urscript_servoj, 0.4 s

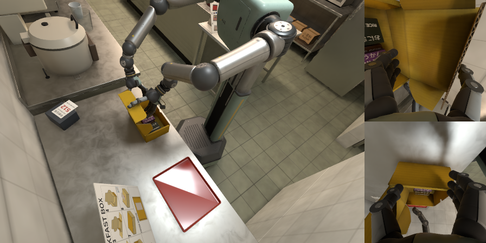R joints 75 14 -120 54 -37 31 -63, 587 -51 887, -12 47 -87, -92 -39 -9, 96, tips 0 -58 145, 23 56 146, 0 56 146, -23 57 146. L joints 79 15 -120 94 -59 -64 0, 610 103 971, 76 17 -62, 61 12 78, 125, tips 0 78 141, 23 -64 146, 0 -64 147, -23 -64 147. Torso joints 913. Base. Camera 719 723 1780, -31 -49 -81, -93 35 15
servoj([1.3103, 0.2530, -2.0988, 0.9384, -0.6391, 0.5455, -1.1009]) # right
rq_move(60) # right
set_thumb([0.000, -0.058, 0.145]) # right
set_index([0.023, 0.056, 0.146]) # right
set_middle([0.000, 0.056, 0.146]) # right
set_ring([-0.023, 0.057, 0.146]) # right
servoj([1.3705, 0.2627, -2.0881, 1.6323, -1.0244, -1.1217, 0.0025]) # left
rq_move(3) # left
set_thumb([0.000, 0.078, 0.141]) # left
set_index([0.023, -0.064, 0.146]) # left
set_middle([0.000, -0.064, 0.147]) # left
set_ring([-0.023, -0.064, 0.147]) # left
set_torso([0.913])
set_base([0.000, 0.000, 0.0000])

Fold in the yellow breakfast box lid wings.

servoj([1.2894, 0.2332, -2.1090, 0.9159, -0.6310, 0.5238, -1.1004]) # right
rq_move(90) # right
set_thumb([0.000, -0.049, 0.146]) # right
set_ring([-0.023, 0.037, 0.147]) # right
servoj([1.3749, 0.2654, -2.0958, 1.6245, -1.0043, -1.0842, -0.0168]) # left
rq_move(42) # left
set_thumb([0.000, 0.049, 0.147]) # left
set_middle([0.000, -0.064, 0.146]) # left
set_torso([0.911])
set_base([0.000, 0.000, -0.0001])
